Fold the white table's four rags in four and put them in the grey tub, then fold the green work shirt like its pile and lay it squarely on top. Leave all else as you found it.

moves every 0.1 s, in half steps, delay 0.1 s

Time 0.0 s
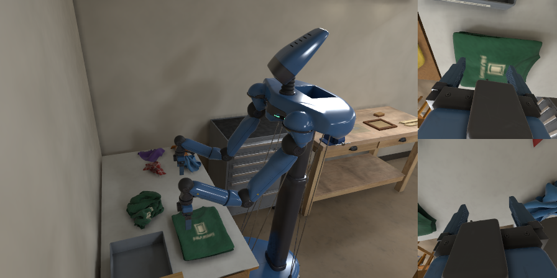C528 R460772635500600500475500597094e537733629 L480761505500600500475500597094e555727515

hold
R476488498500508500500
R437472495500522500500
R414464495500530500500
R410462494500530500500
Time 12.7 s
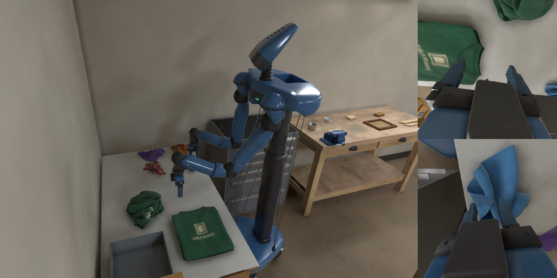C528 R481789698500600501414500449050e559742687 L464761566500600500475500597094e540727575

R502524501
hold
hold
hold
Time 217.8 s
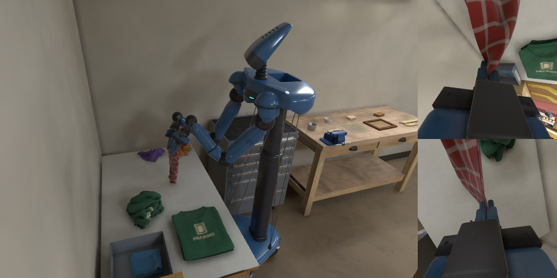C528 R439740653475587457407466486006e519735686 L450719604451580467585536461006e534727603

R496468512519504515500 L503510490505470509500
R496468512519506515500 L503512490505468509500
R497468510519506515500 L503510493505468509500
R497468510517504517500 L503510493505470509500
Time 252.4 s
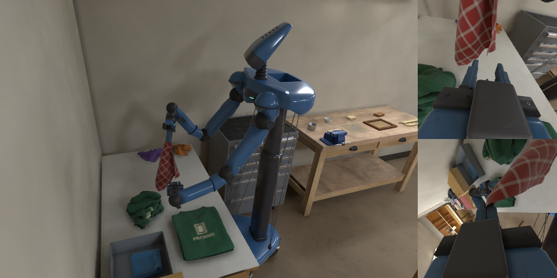C528 R445705614497569428513572568006e500722673 L457760584488527596599500512040e533724562

hold
hold
hold
hold
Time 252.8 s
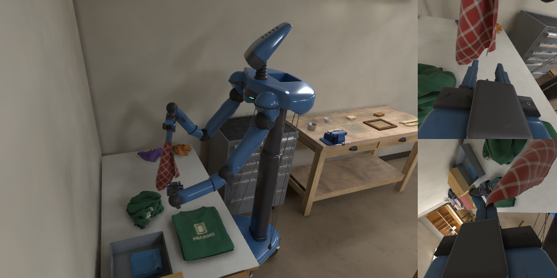C528 R445705614497569428513572568006e500722673 L457760584488527596599500512040e533724562

hold
hold
hold
hold
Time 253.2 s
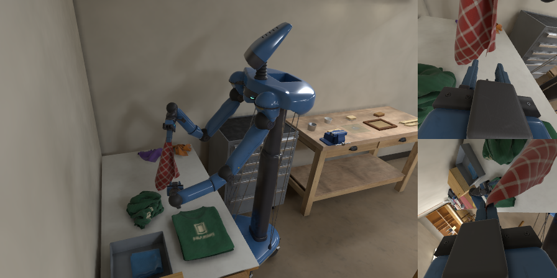C528 R445705614497569428513572568006e500722673 L457760584488527596599500512040e533724562

hold
hold
hold
hold
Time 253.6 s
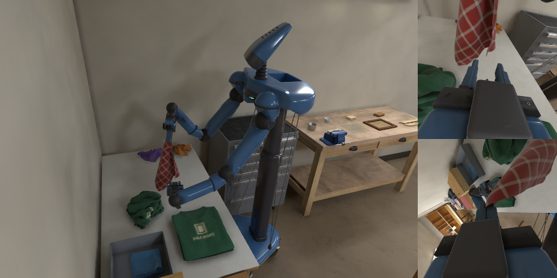C528 R445705614497569428513572568006e500722673 L457760584488527596599500512040e533724562

hold
hold
hold
hold
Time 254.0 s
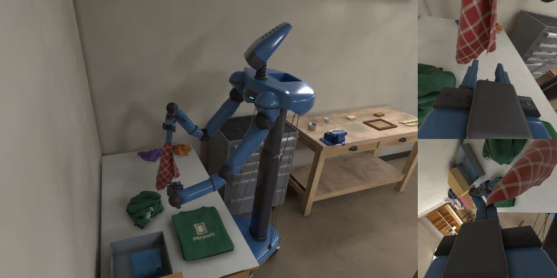C528 R445705614497569428513572568006e500722673 L457760584488527596599500512040e533724562

hold
hold
hold
hold
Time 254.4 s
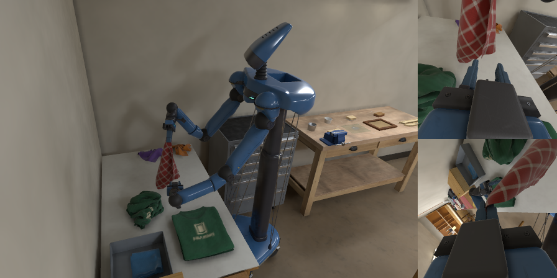C528 R445705614497569428513572568006e500722673 L457760584488527596599500512040e533724562

hold
hold
hold
hold
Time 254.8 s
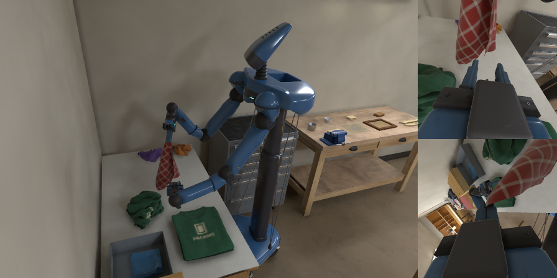C528 R445705614497569428513572568006e500722673 L457760584488527596599500512040e533724562

hold
hold
hold
hold
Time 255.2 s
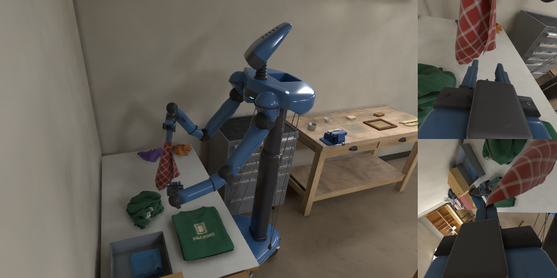C528 R445705614497569428513572568006e500722673 L457760584488527596599500512040e533724562

hold
hold
hold
hold
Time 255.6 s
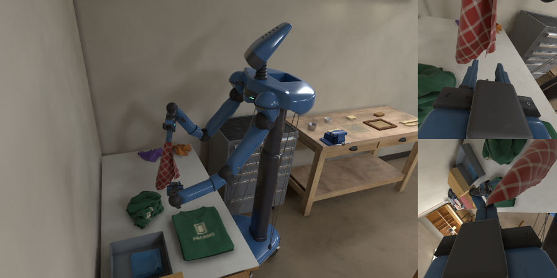C528 R445705614497569428513572568006e500722673 L457760584488527596599500512040e533724562

hold
hold
hold
hold
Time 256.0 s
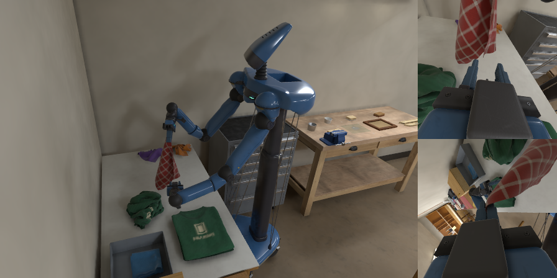C528 R445705614497569428513572568006e500722673 L457760584488527596599500512040e533724562

hold
hold
hold
hold
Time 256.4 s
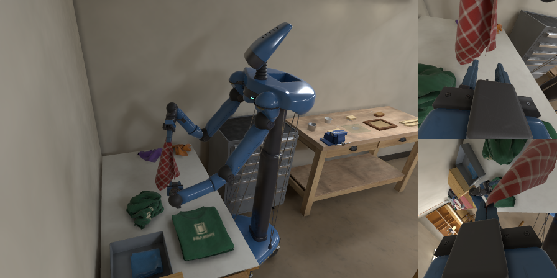C528 R445705614497569428513572568006e500722673 L457760584488527596599500512040e533724562

hold
hold
hold
hold
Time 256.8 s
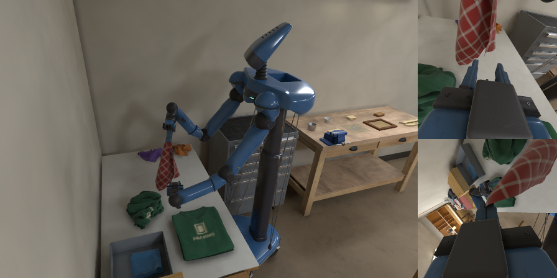C528 R445705614497569428513572568006e500722673 L457760584488527596599500512040e533724562

L499508514504504501500
L496516527507508501500
L494516533507508501500
L494512533504504501500
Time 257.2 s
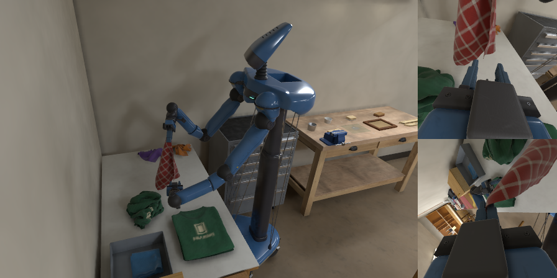C528 R445705614497569428513572568006e500722673 L456762587491524597600500509040e530722562

L495510535
L498508537500500500500
L500506538
L501504537
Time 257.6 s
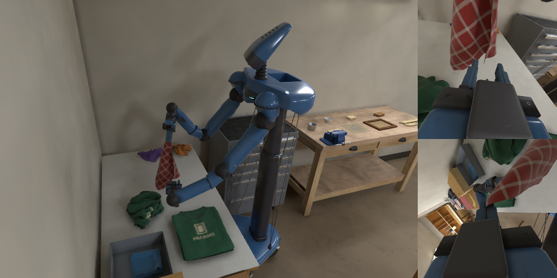C528 R445706614497569428513572568006e500722673 L455765594493522597600500507040e528721564

L500502523
hold
hold
L501500498
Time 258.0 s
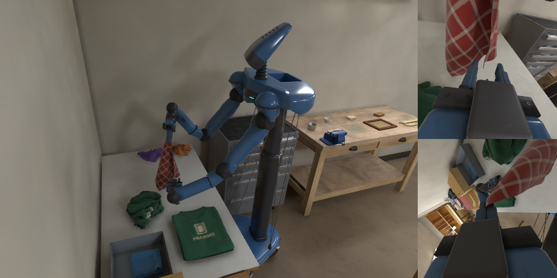C528 R445705614497569428513572568006e500722673 L455765600493522597600500507040e529723567

hold
hold
hold
hold
hold
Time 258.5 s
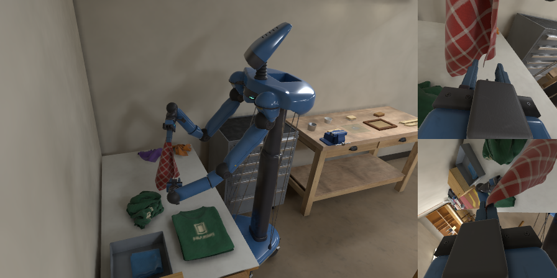C528 R445705614497569428513572568006e500722673 L455765600493522597600500507040e529723567

hold
hold
hold
hold
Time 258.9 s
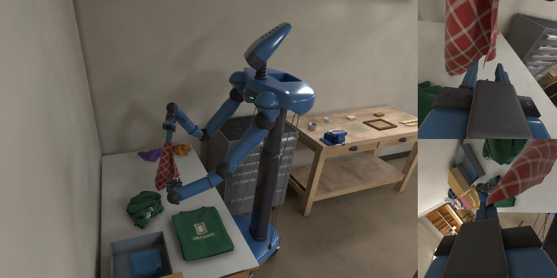C528 R445705614497569428513572568006e500722673 L455765599493522597600500507040e529723567

hold
hold
hold
hold
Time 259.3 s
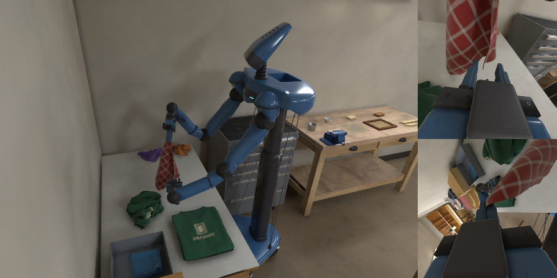C528 R445705614497569428513572568006e500722673 L455765600493522597600500507040e529723567

hold
hold
L493506505
L488512511
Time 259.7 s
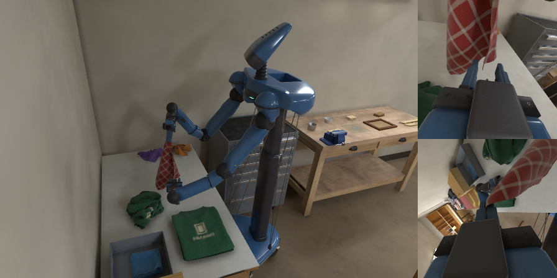C528 R445705614497569428513572568006e500722673 L455766600493522597600500507040e529723567

L491508508
hold
hold
hold
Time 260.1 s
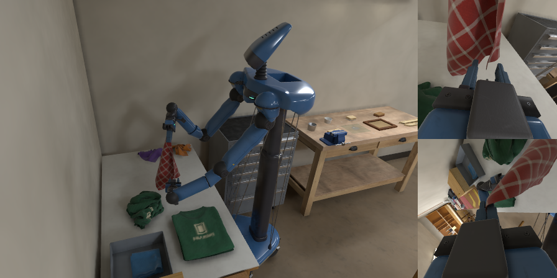C528 R445706614497569428513572568006e500722673 L453767601493522597600500507040e526720567

hold
hold
L499500502500500500495
hold
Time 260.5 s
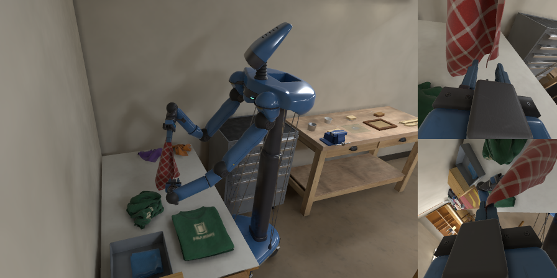C528 R445705614497569428513572568006e500722673 L453767601493522597600500507040e526720567

hold
L500498500500500500495
hold
L503500500500500500495
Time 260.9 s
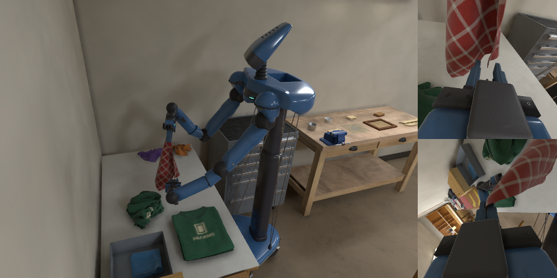C528 R445705614497569428513572568006e500722673 L453767601493522597600500507030e526720567

hold
L500500500500500500495
hold
L500498500500500500495
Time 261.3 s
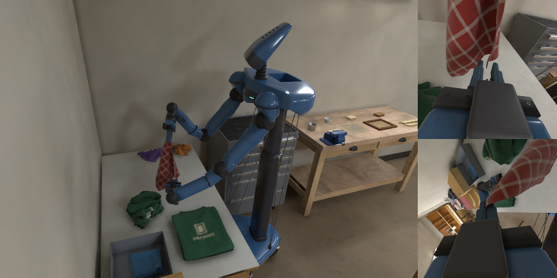C528 R445705614497569428513572568006e500722673 L453767601493522597600500507020e526720567

hold
L502500501500500500495
hold
L500500500500500500497
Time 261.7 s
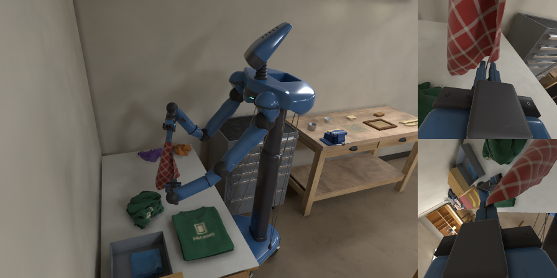C528 R445705614497569428513572568006e500722673 L453767601493522597600500507010e526720567

hold
L500498500500500500497
hold
hold
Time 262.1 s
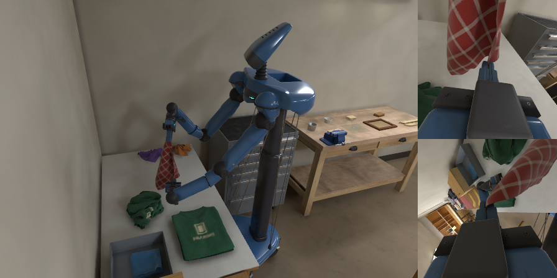C528 R445705614497569428513572568006e500722673 L453767601493522597600500507002e526720567

hold
hold
L500500500500500500505
hold
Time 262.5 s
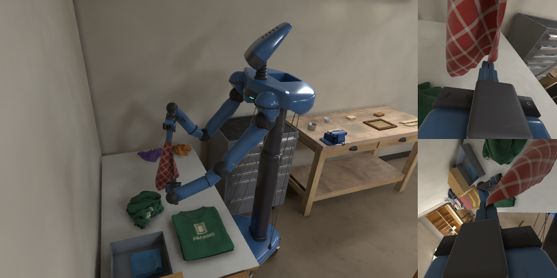C528 R445705614497569428513572568006e500722673 L453767601493522597600500507002e526720567

hold
hold
hold
hold
hold
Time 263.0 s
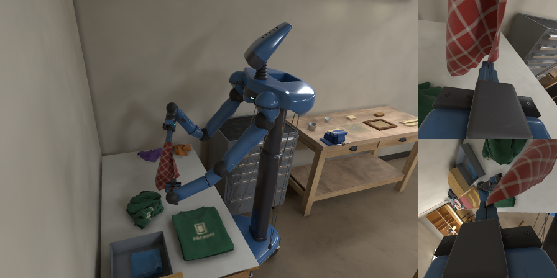C528 R445705614497569428513572568006e500722673 L453767601493522597600500507002e526720567

hold
hold
hold
hold
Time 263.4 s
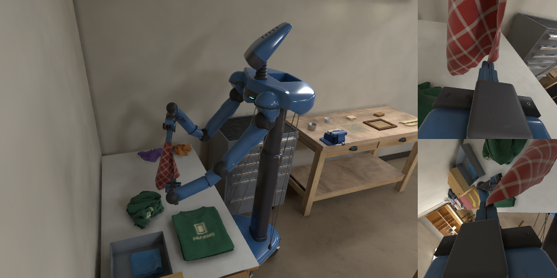C528 R445705614497569428513572568006e500722673 L453767601493522597600500507002e526720567

hold
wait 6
L500498500500500500540
L500498500500500500540
L502500501500500500540
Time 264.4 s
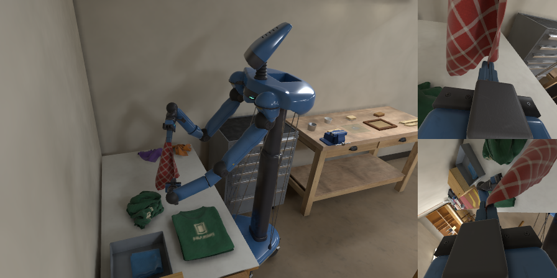C528 R445705614497569428513572568006e500722673 L453767601493522597600500507002e526720567

L502500501500500500540
L500500500500500500534
hold
L501498498
